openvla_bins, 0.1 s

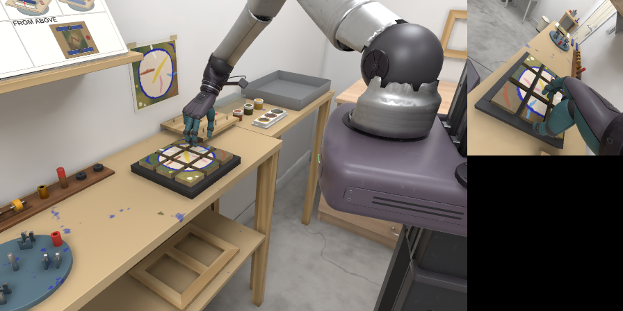R -98 -54 1022, -4 88 46, -57 36 -74, 61, tips 15 8 124, 24 84 125, 6 84 125, -10 40 66, -22 39 59. Base. Camera 1385, 2 -87 -49

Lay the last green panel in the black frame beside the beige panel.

128 121 123 128 134 131 173 128 125 128 127 132 128 128 132 128 128 128 128 128 128 128 128 128 128
